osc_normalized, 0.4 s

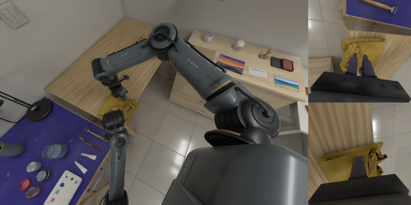R 548 -204 52, -11 -1 -99, -98 -14 11, 0. L 473 -78 100, 42 -12 -90, 90 13 41, 18. Base. Head -56 65. Camera 194 -50 680, 24 -35 -90, -83 -56 0

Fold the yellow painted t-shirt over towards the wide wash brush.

[-0.001, 0.000, -0.121, 0.000, 0.000, 0.000, 0.92, 0.000, 0.000, 0.000, 0.000, 0.000, 0.000, 0.62, 0.000, 0.000, 0.000, 0.000, 0.000]
